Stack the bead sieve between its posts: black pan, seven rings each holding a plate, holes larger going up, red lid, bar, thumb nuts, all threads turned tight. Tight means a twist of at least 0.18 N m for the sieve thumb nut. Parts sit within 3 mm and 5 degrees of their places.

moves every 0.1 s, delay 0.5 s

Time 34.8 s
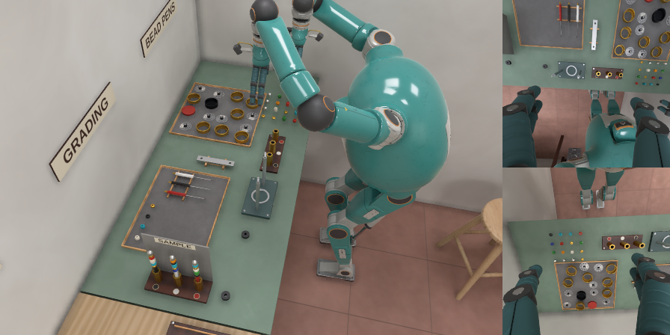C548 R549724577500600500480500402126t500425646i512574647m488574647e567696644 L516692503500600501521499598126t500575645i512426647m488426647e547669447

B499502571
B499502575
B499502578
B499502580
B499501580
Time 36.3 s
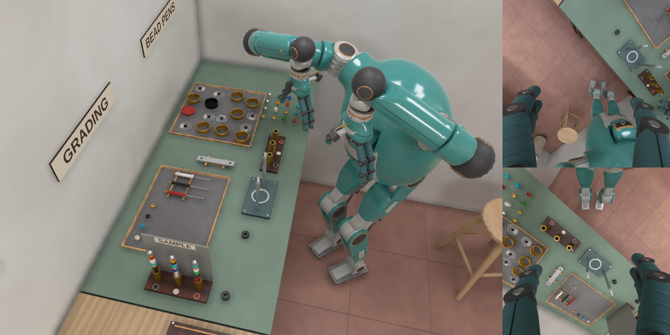C548 R545724504500600500555500417126t500425646i512574647m488574647e510696563 L574692428499600501446499584126t500575645i512426647m488426647e637669410

B500500508
hold
hold
hold
hold
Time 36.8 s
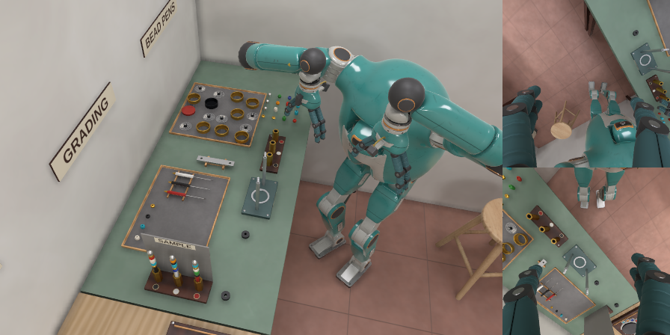C548 R550724493500600500565500424126t500425646i512574647m488574647e508696548 L587692421499600501436499577126t500575645i512426647m488426647e651669411

R492505511t500503500i500497500m500497500e497496519
R483511523t500512500i500489500m500489500e495490543
R476515534i500488500m500488500e497489557
R473517539t500510499i500489499m500489499e500494562
R471520541t500507499i500490499m500490499e503503562
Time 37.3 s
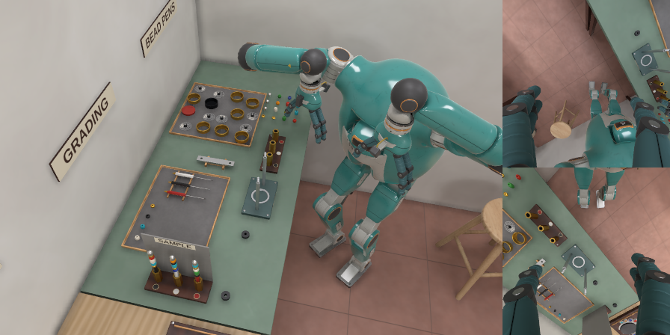C548 R550724493500600500565500424126t500425646i512574647m488574647e508696547 L588692421499600500435499576126t500575645i512426647m488426647e653669411

R470519540t500506500i500489500m500489500
R470520541t500506500i500488500m500488500
R471519541501501501500t500506500i500488500m500488500
R470518541t500508500i500495500m500495500
R470519540t500508500i500495500m500495500
